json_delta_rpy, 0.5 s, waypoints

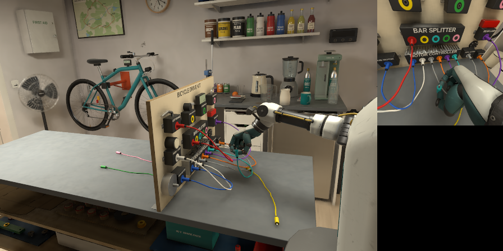R 478 -555 119, 9 49 -87, 92 -37 -11, 1, tips 14 34 107, 19 55 110, 6 45 62, -11 43 56, -22 42 50. Base. Camera 68 391 560, 54 -79 -29, -84 -55 -5

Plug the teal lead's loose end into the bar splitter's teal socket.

{"arm": {"position": {"x": -45.2, "y": 18.5, "z": -68.3}, "rotation": {"roll": -1.6, "pitch": -4.9, "yaw": 20.0}, "grip": 0.00, "thumb": {"thumb_x": 2.1, "thumb_y": 13.0, "thumb_z": -7.9}, "index": {"index_x": 2.4, "index_y": -13.1, "index_z": -9.0}, "middle": {"middle_x": 0.0, "middle_y": 0.0, "middle_z": 0.1}, "ring": {"ring_x": 0.6, "ring_y": 0.5, "ring_z": -0.9}, "little": {"little_x": -0.2, "little_y": 0.2, "little_z": -0.6}}}
